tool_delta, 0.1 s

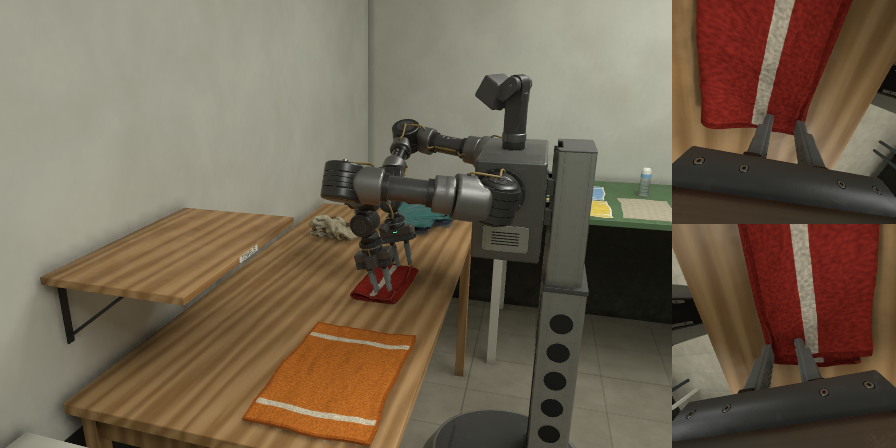R 214 720 1809, 20 96 -21, -92 26 30, 30. L 128 719 1601, 25 97 -8, 91 -26 -31, 30. Base. Camera 765, -1 31 95, 100 2 0

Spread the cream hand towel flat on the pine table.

R499486503 L500513504 B500500500
